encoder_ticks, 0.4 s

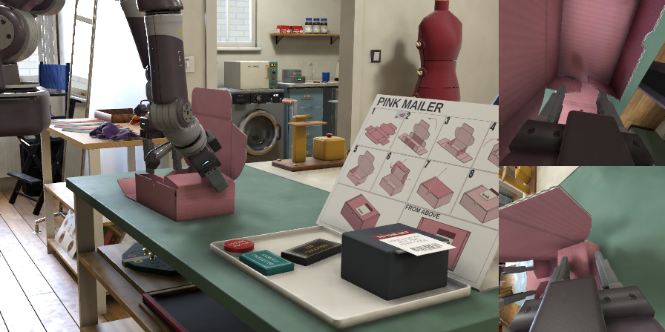R joints 20 30 53 93 -60 -45 45, 466 -188 88, 58 45 -68, 11 -87 -48, 49. L joints -25 53 0 108 2 17 -60, 422 21 78, 1 -1 -100, -99 -12 -1, 61. Torso joints 842. Base. Camera -55 -1428 357, 43 88 -18, 90 -44 0
2272,2389,2651,3110,1360,1532,2562,49,1769,2651,2054,3278,2067,2247,1365,61,842,0,0,2048

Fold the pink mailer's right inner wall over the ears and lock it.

2143,2281,2795,3061,1668,1639,2303,38,1768,2664,2045,3279,2065,2246,1366,61,841,0,0,2048
